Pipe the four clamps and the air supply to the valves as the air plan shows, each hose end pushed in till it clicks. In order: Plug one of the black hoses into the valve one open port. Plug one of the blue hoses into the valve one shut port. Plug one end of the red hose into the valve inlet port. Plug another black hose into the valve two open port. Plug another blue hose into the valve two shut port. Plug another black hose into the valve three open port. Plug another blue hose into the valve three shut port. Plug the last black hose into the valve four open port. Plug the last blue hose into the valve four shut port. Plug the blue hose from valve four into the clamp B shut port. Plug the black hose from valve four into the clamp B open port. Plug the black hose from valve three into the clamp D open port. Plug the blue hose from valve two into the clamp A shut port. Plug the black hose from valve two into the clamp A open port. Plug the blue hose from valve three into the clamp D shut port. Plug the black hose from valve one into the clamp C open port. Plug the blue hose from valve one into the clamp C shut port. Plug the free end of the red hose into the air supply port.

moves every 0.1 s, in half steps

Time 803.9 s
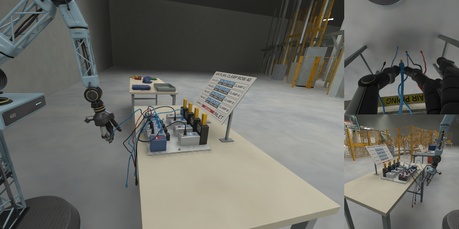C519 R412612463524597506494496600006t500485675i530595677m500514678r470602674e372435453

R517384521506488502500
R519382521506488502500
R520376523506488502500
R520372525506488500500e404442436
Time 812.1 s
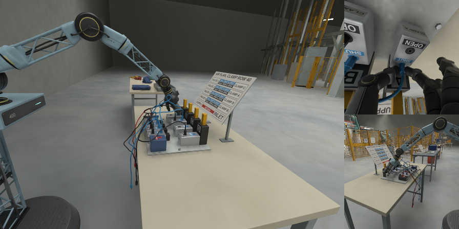C519 R514589528543584533449492586005t500486674i530595677m500514677r470602674e400469456

R498506500
R498500500
R498496500
hold
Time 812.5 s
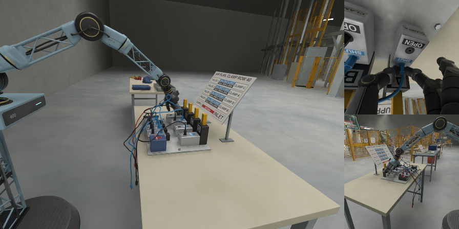C519 R514588528542585533449492586006t500485675i530595677m500514677r470602674e400468456

hold
Rt500527486i500503498m500458474r500503498
Rt500513494i500514492m500476488r500513491
Rt500496499i500520489m500500498r500520485
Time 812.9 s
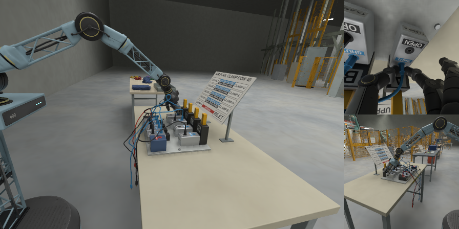C519 R514588528542585533449492586007t500484675i530603672m500514678r470605672e400468457

Rt500490501i500521487m500509501r500518487
R500498498t500490501i500515489m500511501
Rt500490501m500510501
Ri500505496m500504500r500505496
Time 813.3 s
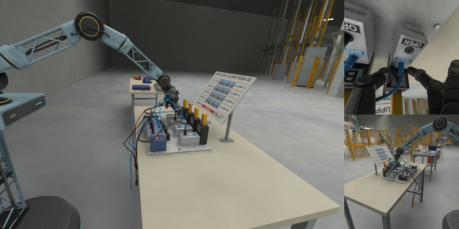C519 R514588528542585533449492586028t500474676i530619662m500525678r470618663e400468457

Rt500495500i500505496m500501500r500505496
Ri500505496m500499500r500505496
R500498498t500499500r500505496
R498488498m500499500
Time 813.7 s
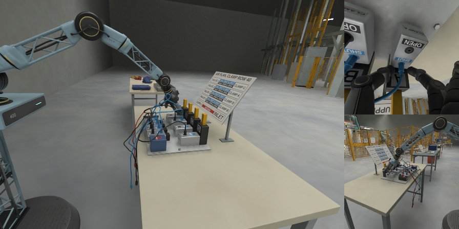C519 R514588528542585533449492586030t500471676i530624658m500524678r470623659e400468456

R494476496t500501500
R487456489t500502500r500502498
R482438477
R473418458t500502500
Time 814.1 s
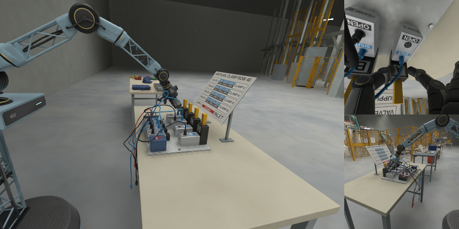C519 R510577525542585533449492586028t500473676i530625657m500524678r470623659e396461454

R464408436
R458408415
R453416401
R451426393e443422422
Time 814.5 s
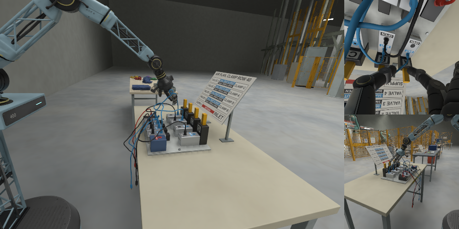C519 R502562509542584533449492586025t500475676i530625657m500524678r470623659e386443440

R451432389e441430424
R458444405t500498501e448444435
R469462430e463464454
R484484463e478482475
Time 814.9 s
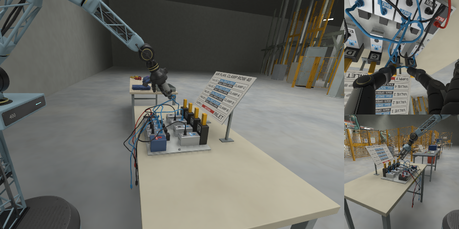C519 R493549489542584533449492586026t500474676i530625657m500524678r470623659e375431426

R493494486e491494493
hold
hold
hold
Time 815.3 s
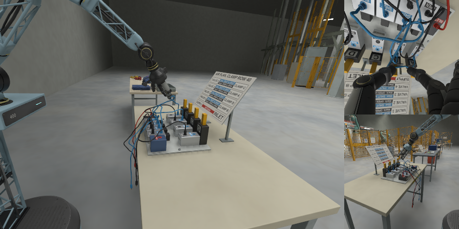C519 R493549488542585533449492586027t500474676i530625657m500524678r470623659e374430425

R488498493498502502500t500500499
R471494482496502504500
R446490467492502507500
R425488453491504509500
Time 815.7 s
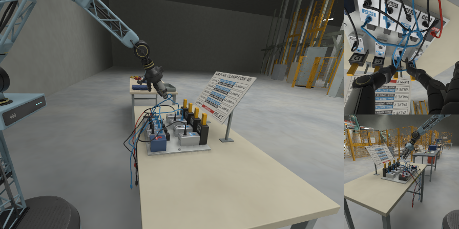C519 R484548483539587529451493587026t500474675i530625657m500524678r470623659e369427425

R404486442489506511500
R392484435487506513500
R385484431487506515500
R385484429485508515500
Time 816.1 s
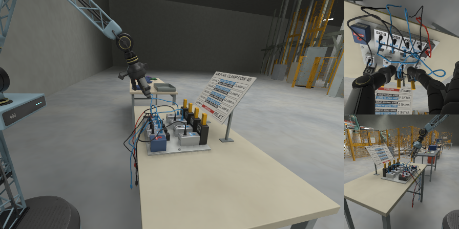C519 R461545469533592520456497589026t500474675i530625657m500524678r470623659e352416423

R385484429485508515500
R385484431485506515500
R389490431487506515500
R397502432489506515500
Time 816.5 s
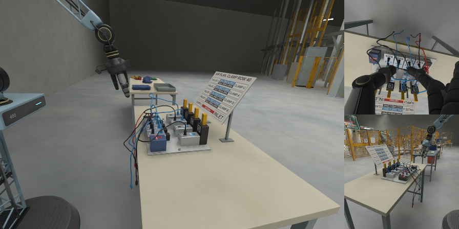C519 R437542454526596510460501592026t500474675i530625657m500524678r470623659e331409421

R414528441489506513500
R433556448491506509500
R455590459494506506500
R470612466498506504500
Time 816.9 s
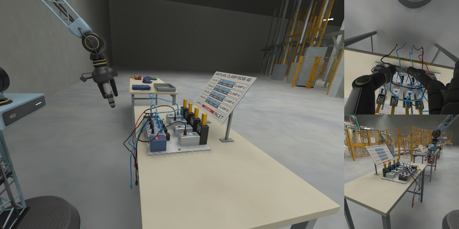C519 R424557444521598504464504593026t500474675i530625657m500524678r470623659e328408420

R480626469502506502500
R482630471502506502500
R482628471502504502500
R484626473504504500500
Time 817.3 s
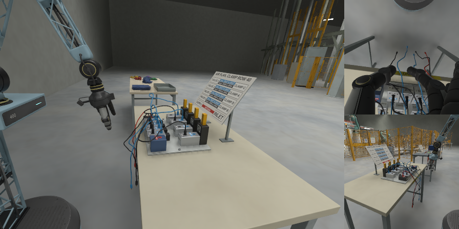C519 R420585438519598505467502594026t500474675i530625657m500524678r470623659e349415420

R484620473504504500500
R484616473504504500500
R486612477504504500500
R491608479504504500500
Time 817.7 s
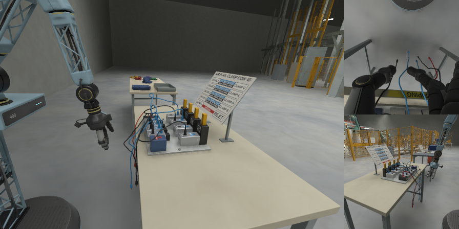C519 R417607433519598507470499595026t500474675i530625657m500524678r470623659e373429419

R499604480506504496500e600584473
R517600489507504490500e596590468
R536596496507506486500e590596470
R559590508509506477500e586600490
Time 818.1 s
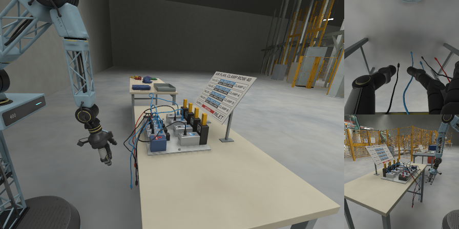C519 R421629430525596511473496596026t500474675i530625657m500524678r470623659e393448413

R577584517512506471500e577602519
R582572523514504471500e565598520
R576560521512504471500e554592504
R559544514511502477500e542572493
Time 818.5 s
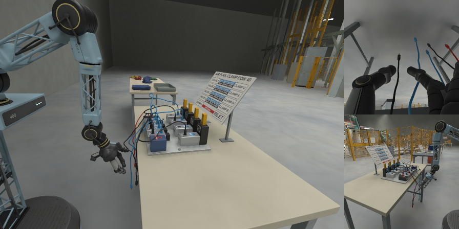C519 R439647435545588518476492597026t500474675i530625657m500524678r470623659e408469416

R539528510507502486500e525550488
R520512507503500492500e511526491
R506504504502500496500
hold
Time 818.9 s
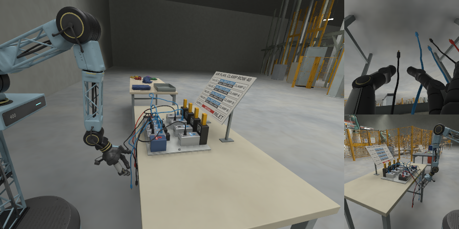C519 R443649436549585520476491597026t500474675i530625657m500524678r470623659e411475414

R502498500
hold
hold
hold
R502498500
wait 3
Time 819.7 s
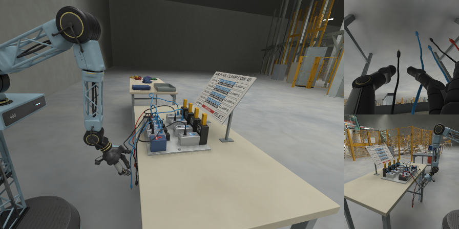C519 R443649436549585520476491597026t500474675i530625657m500524678r470623659e411475414

R502512498500498500500
R504526498502494502500
R510546495504490504500
R512560493504488506500
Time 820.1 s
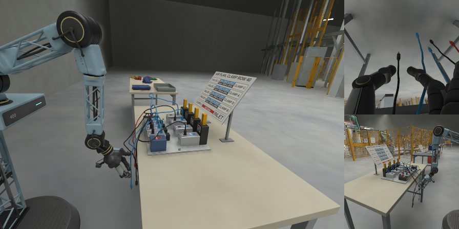C519 R444654435547585523472489595026t500474675i530625657m500524678r470623659e414480410

R516566495504486506500
R518564497504488504500
R522552501504490504500
R526536506e508538465
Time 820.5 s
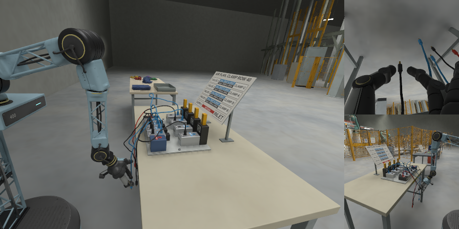C519 R448668435542586530464486592026t500474675i530625657m500524678r470623659e418494402

R531520508502498502500e505524480
R531510510
R525506510
R514504507
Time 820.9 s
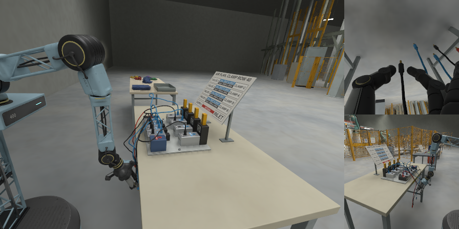C519 R454671437541586531463485592026t500474675i530625657m500524678r470623659e419498400

hold
hold
hold
hold
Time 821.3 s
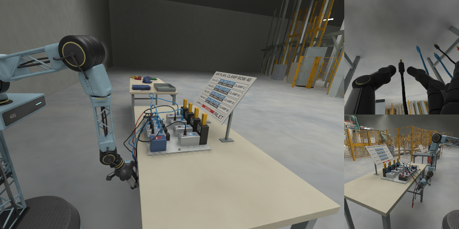C519 R455671437541586531463485592026t500474675i530625657m500524678r470623659e419498401

hold
hold
hold
hold
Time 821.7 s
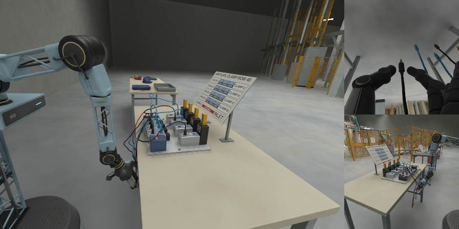C519 R455671437541586531463485592026t500474675i530625657m500524678r470623659e419498401

hold
hold
hold
hold
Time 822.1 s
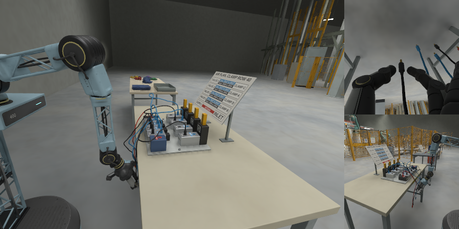C519 R455671437541586531463485592026t500474675i530625657m500524678r470623659e419498401

hold
hold
hold
hold
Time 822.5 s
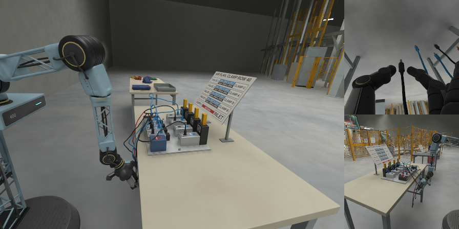C519 R455671437541586531463485592026t500474675i530625657m500524678r470623659e419498401

hold
hold
hold
hold
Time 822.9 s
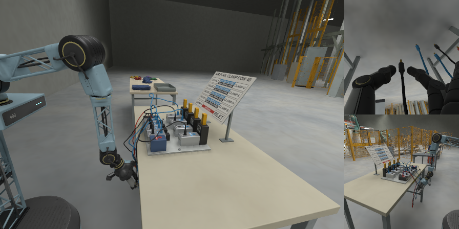C519 R455671437541586531463485592026t500474675i530625657m500524678r470623659e419498401

hold
hold
hold
hold
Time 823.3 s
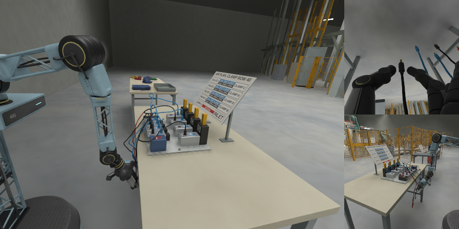C519 R455671437541586531463485592026t500474675i530625657m500524678r470623659e419498401

hold
hold
hold
hold
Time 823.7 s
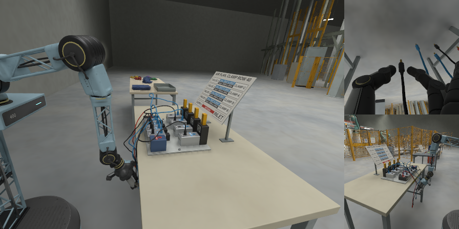C519 R455671437541586531463485592026t500474675i530625657m500524678r470623659e419498401

hold
hold
hold
hold
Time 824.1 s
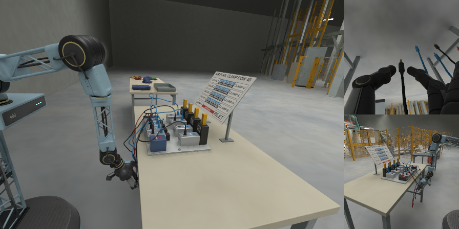C519 R455671437541586531463485592026t500474675i530625657m500524678r470623659e419498401

hold
R496500498
R494498498
hold
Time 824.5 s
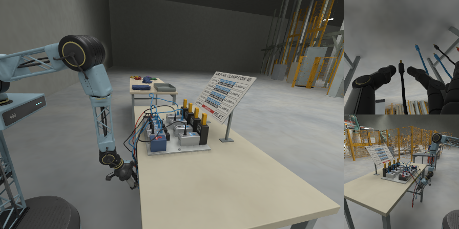C519 R454671437541586531463485592026t500474675i530625657m500524678r470623659e419498401

hold
hold
hold
Rt500502500m500497500r500502498
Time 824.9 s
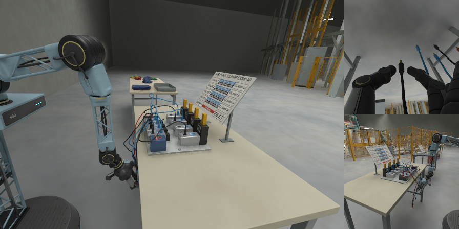C519 R454671437541586531463485592026t500474675i530625657m500524678r470623659e419497401

Rt500504500m500495500
hold
Rt500504500m500495500
Rt500504500m500495500
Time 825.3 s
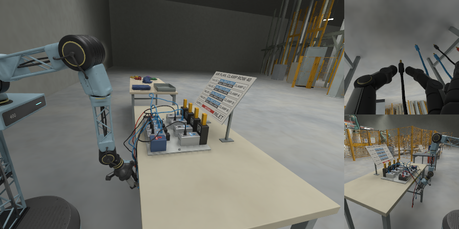C519 R454671437541586531463485592018t500478675i530625657m500519678r470622659e419497401

Rt500504500m500495500
Rt500504500m500495500
Rt500504500m500495500
Rt500510496i500497502m500484493r500501499
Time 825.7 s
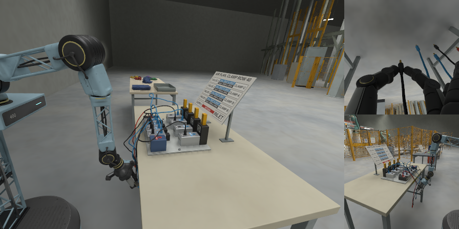C519 R454671437541586531463485592011t500481676i530625657m500515679r470622659e419497401

Rt500522490i500494505m500466481r500498502
Rt500533482i500493506m500452467r500494505
Ri500492506m500453468r500492506
Ri500492506r500492506
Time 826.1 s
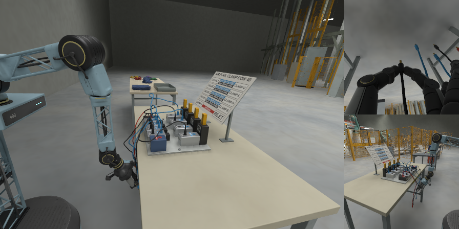C519 R454671437541586531463485592006t500484675i530618662m500513678r470617664e419497401

Rt500530484i500492506r500494504
Ri500492505r500498501
Ri500492505
Ri500492505r500503498
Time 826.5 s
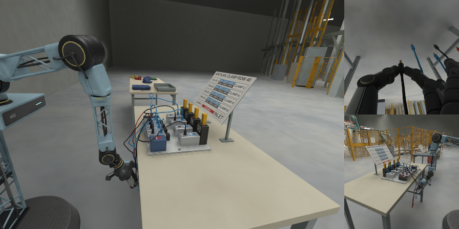C519 R454671437541586531463485592006t500484675i530607670m500513678r470604673e419497401

Ri500492505
hold
hold
hold
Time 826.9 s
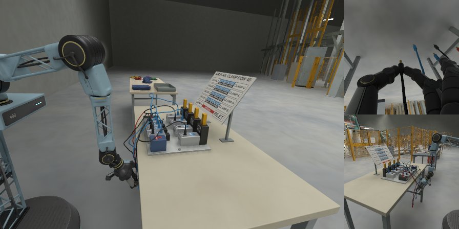C519 R454671437541586531463485592006t500484675i530599675m500513678r470605672e419497401

hold
hold
hold
hold
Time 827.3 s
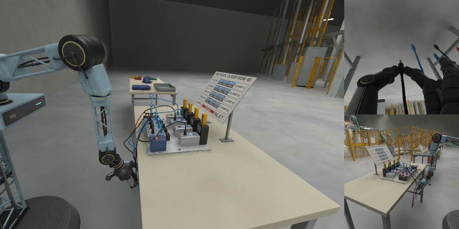C519 R454671437541586531463485592006t500484675i530599675m500513678r470605672e419497401

hold
hold
hold
hold
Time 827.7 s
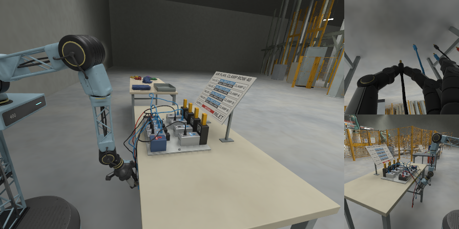C519 R454671437541586531463485592006t500484675i530599675m500513678r470605672e419497401

hold
hold
hold
hold
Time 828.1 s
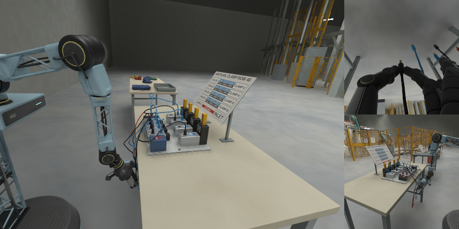C519 R454671437541586531463485592006t500484675i530599675m500513678r470606672e419497401

hold
hold
hold
R490494497
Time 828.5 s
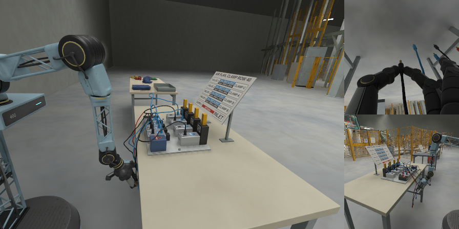C519 R454671437541586531463485592006t500484675i530599675m500513678r470606672e419497401

R480488493
R465480490
R451474489
R439458486498500502500
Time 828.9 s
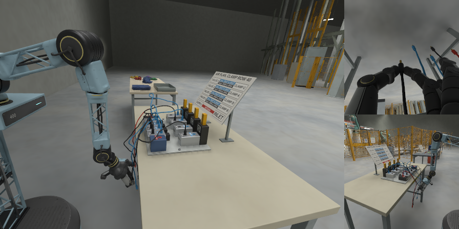C519 R449668435541586531463485592006t500484675i530599675m500513678r470606672e417493400

R433442484494498504500e479432513
R435422484489498509500e465406522
R441410486487498515500e452388525
R449402489485498517500e441380524
